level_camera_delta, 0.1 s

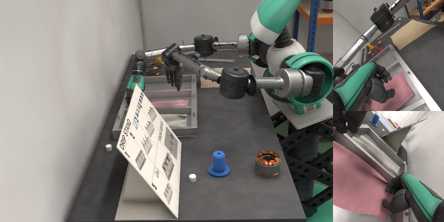R -185 818 1645, -10 99 -6, -6 -6 -100, 22, tips 15 30 124, 21 65 125, 4 68 125, -13 67 122, -28 69 109. L 0 729 1627, 0 100 1, -5 1 -100, 24, tips 15 -27 124, 21 -67 125, 4 -66 125, -13 -67 122, -27 -69 109. Base. Camera 845, -3 46 89, 100 7 0

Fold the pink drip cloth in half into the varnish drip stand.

R500501500500500500502t500498501i500501500m500498500r500500500l500500500 L500500500500500500501t500500500i500500500m500500500r500500500l500499500 B500500500
